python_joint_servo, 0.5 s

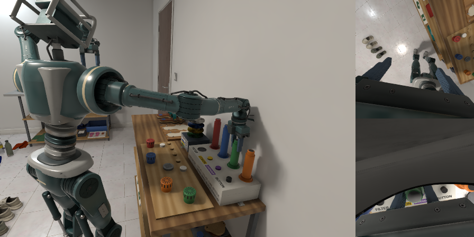R joints 68 80 -72 57 88 -80 24, 396 -679 186, 5 -5 -100, -73 -68 0, 38. L joints -24 134 58 105 135 -99 50, 353 221 504, 0 0 -100, 0 -100 0, 110. Torso joints 492. Base. Camera -439 -755 583, 86 40 -32, 44 -90 5
right.servo_j([1.180, 1.393, -1.264, 0.991, 1.528, -1.403, 0.414])
right.gripper.move(0.038)
left.servo_j([-0.425, 2.347, 1.011, 1.836, 2.363, -1.724, 0.877])
left.gripper.move(0.110)
torso.move(0.492)
base.move(0.000, 0.000, 0.000)

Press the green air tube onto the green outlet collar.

right.servo_j([1.136, 1.362, -1.271, 0.936, 1.550, -1.354, 0.387])
right.gripper.move(0.026)
left.servo_j([-0.431, 2.365, 1.014, 1.824, 2.367, -1.722, 0.879])
